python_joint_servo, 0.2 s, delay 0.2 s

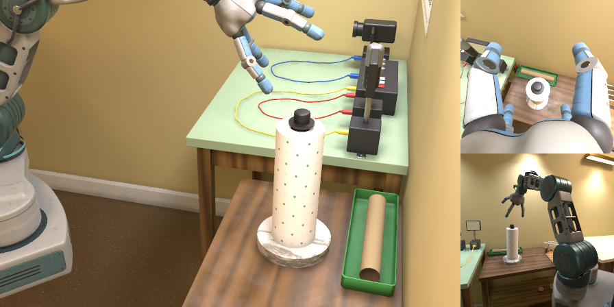R joints -77 109 20 61 -1 49 135, 607 -157 1238, 65 -40 -64, -76 -37 -54, 160, tips 0 -94 157, 93 0 158, 0 93 157, -94 0 157. Torso joints 581. Base. Camera -3 -954 1592, 45 74 -51, 85 -52 0
arm.servo_j([-1.345, 1.907, 0.350, 1.069, -0.010, 0.849, 2.355])
arm.gripper.move(0.160)
arm.move_thumb(0.000, -0.094, 0.157)
arm.move_index(0.093, 0.000, 0.158)
arm.move_middle(0.000, 0.093, 0.157)
arm.move_ring(-0.094, 0.000, 0.157)
torso.move(0.581)
base.move(0.000, 0.000, 0.000)

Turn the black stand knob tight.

finish()
